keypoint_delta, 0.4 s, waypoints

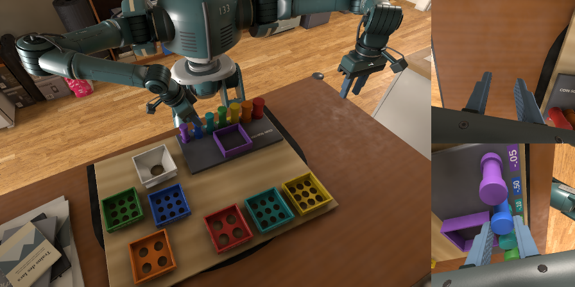R -93 572 574, 38 91 17, -41 0 91, 29. L 375 487 580, 1 100 0, -95 1 -30, 33. Base. Camera 683, -4 77 63, 100 5 0

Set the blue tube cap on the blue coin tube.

R517499508456512510480512458 L500500500 B500500500
